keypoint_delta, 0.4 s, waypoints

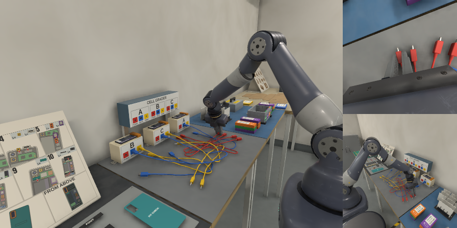R 249 395 971, 27 90 33, 77 1 -64, 12. Base. Camera 410, -1 28 96, 100 4 0

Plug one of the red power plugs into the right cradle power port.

R503460494484500501471500525
